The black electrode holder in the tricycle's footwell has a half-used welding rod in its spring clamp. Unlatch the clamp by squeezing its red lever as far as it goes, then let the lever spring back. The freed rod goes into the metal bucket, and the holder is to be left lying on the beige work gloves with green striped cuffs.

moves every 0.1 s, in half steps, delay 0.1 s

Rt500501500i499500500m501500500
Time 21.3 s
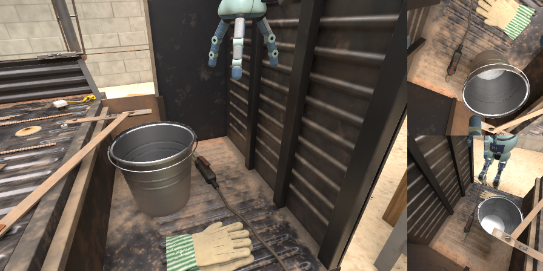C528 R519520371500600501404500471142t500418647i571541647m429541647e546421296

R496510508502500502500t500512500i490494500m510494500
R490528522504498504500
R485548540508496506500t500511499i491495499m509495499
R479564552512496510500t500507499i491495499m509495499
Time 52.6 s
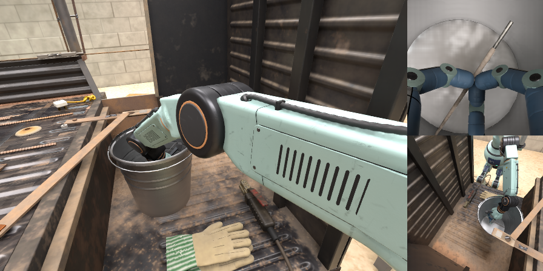C528 R463629403517593533534525410001t500490632i506505633m495505633e504532324

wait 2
Rt500507495i492494492m508493491
R500498500t500500498i499498496m500498496
R500496500t500492501i508503500m491503499
R500496500t500490502i511505501m488505500
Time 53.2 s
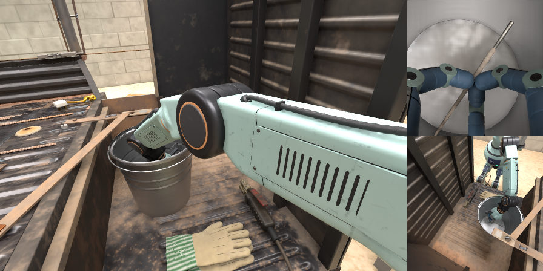C528 R463629403517593533534526410002t500489631i507505631m494505632e504532324

R500494500t500490502m488506501
R500490500t500495500m493504501
R500476500t500499499m497501500
R500458500
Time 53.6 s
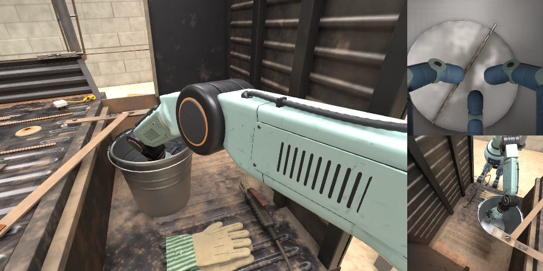C528 R463627403517593533534526410025t500479633i517510633m482511632e504531324

R500436500
R500420500
R500406502
R500398502
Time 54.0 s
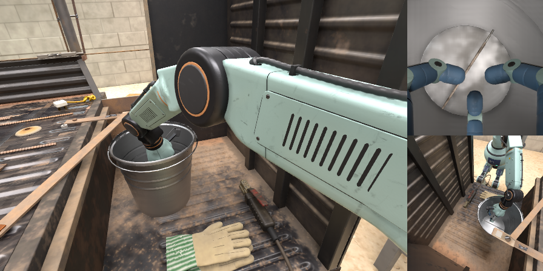C528 R463612403517593533534526410025t500480632i517510633m482510632e505519323

R500394500
R500394500
R500394500
R500398500
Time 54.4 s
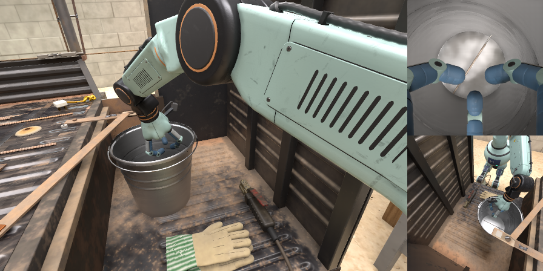C528 R464589404517593533534526410025t500480632i517510633m482510632e507505321

R500412500
R500432502
R500462502
hold
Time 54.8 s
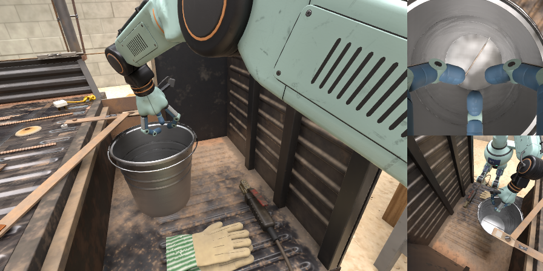C528 R464572404517593533534526410025t500480632i517510633m482510632e509496319

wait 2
Ri501500500m500500501
R500500500t500493506i507504505m494504506
Rt500478513i523513514m478513515
Rt500456515i538522515m462522515
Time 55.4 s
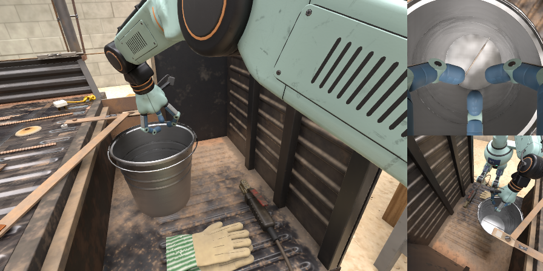C528 R464571404517593533534526410028t500478634i519511634m481511634e509496319

Rt500451509i545526508m455526508
Rt500462501i531518501m469518501
Rt500479497i519511497m481511497
Rt500491498m493504498
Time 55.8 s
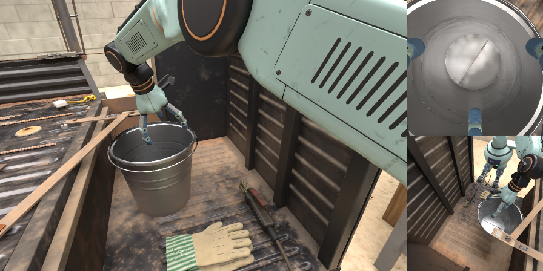C528 R464571404517593533534526410131t500427648i564537649m436537649e509496319

hold
hold
R514498494500508502500t500507501i494497500m506497500
R530498488498518504500t500515500i490494500m510494500
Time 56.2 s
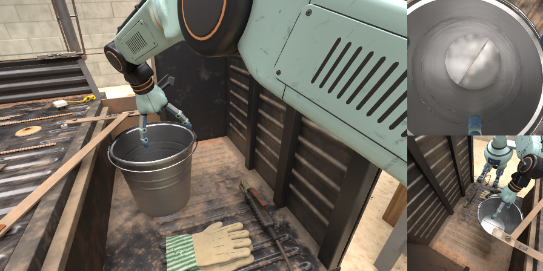C528 R464571404517593533534526410142t500418646i571541647m430540647e509496319

R548496481498526506500t500512500i490494500m510495500
R556496475498532508500t500509499i491495499m509495499
R562496473496536508500t500505499i491495499m509495499
R564496473496536508500t500504500i490495500m509495500
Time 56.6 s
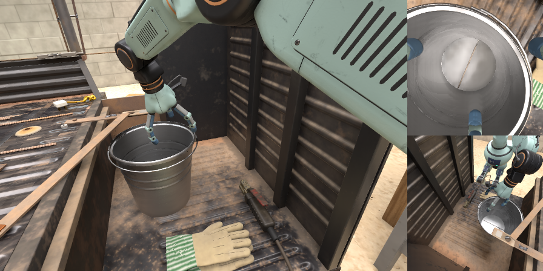C528 R473571400518594529516526405121t500432647i560534647m441534647e514487317

R562496475496534508500t500505500i489494500m510494500
R562494473496536508500t500507500i490494500m510494500
R562496473496536508500t500508500i496497500m504498500
R562496473496536508500t500508500i496498500m504497500
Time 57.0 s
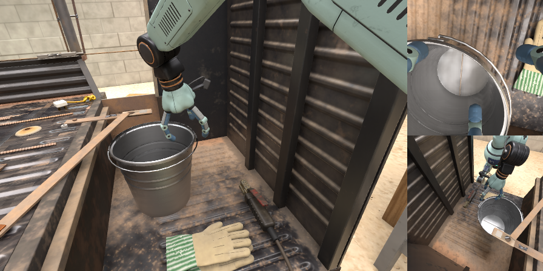C528 R485570395518596523492524403102t500437647i549528647m451529647e522477315

R562494475496534508500t500508500i498499500
R562494475496534508500t500498500i495497500m505497500
R564498473496536508500t500503500i489494499m511494499
R562502473496536508500t500499500i499499500m501500500
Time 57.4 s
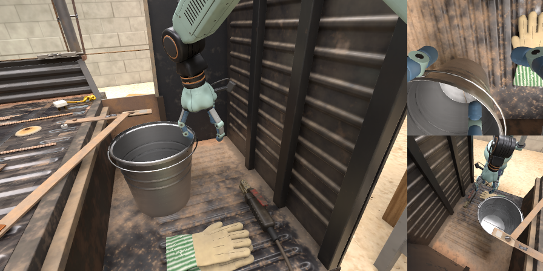C528 R500569388517597515462520410087t500447647i544525646m456525647e530469312

R560510475496534508500t500508500i494497500m506497500
R558520477496534508500t500503500i505503500m495503500
R558534477498536508500
R558552477498536508500i505503500
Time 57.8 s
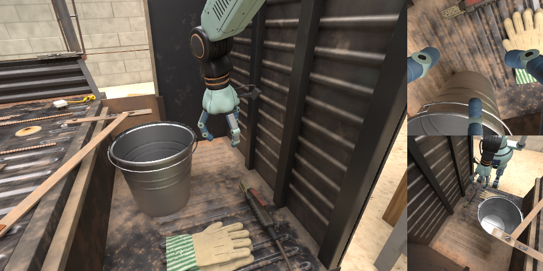C528 R513571382513599509439515423076t500450647i538522646m462522647e537464310

R552570481496534508500
R546584483496532508500
R546592485498530508500
R544592485498530506500
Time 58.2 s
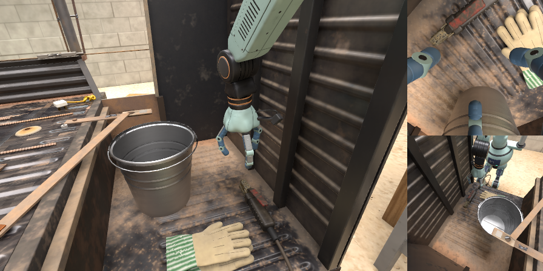C528 R524586378508600504420509441083t500450647i543525646m457525646e541466314

R544592483498530506500
R542590485498530508500
R538576487498526506500
R530560490498520504500
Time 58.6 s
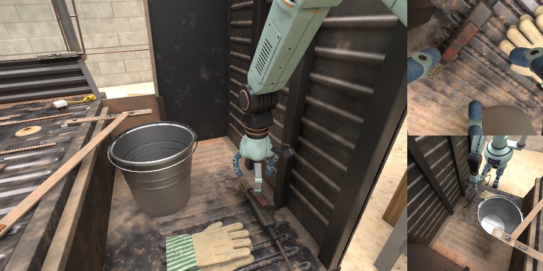C528 R534606374503600501408503461084t500450647i543525646m457525646e544475322

R520544492500514504500
R514532494500510502500
R508516498
R502506500500502500500
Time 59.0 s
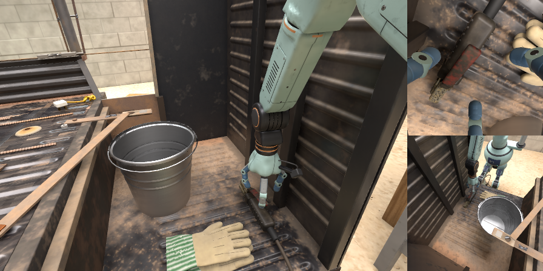C528 R539617373500600500404500472084t500450647i543525646m457525646e546481327

R500500500
hold
R500502502
R496516508
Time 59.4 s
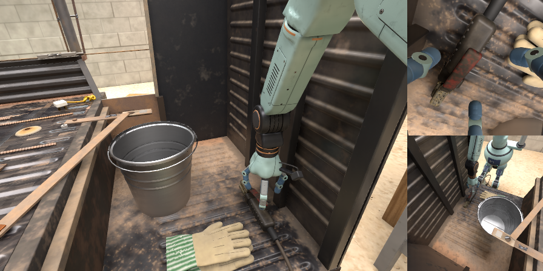C528 R539617373500600500404500473084t500450647i543525646m457525646e546481327

R494536516500502500500
R492560522
R492574524
R494568516502502500500
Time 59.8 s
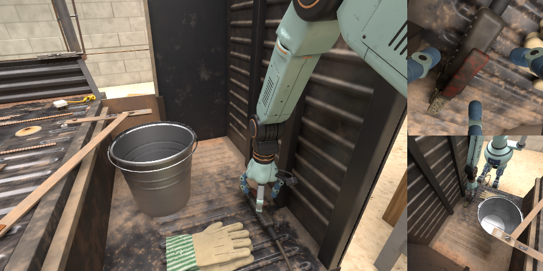C528 R538627376500600499404500474084t500450647i543525646m457525646e545488331

R496554506
R498540502
R500530500
hold
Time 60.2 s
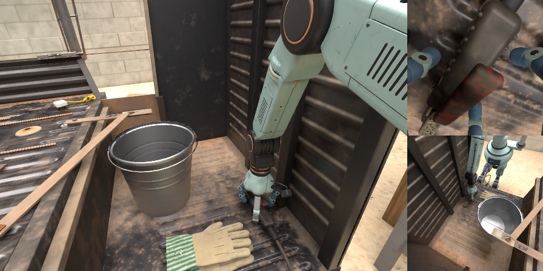C528 R537638378500600500403500474084t500450647i543525646m457525646e544499336

R500504500
hold
hold
R500502500t500506500i495497500m505497500
R500504500t500512500i490494500m510494500
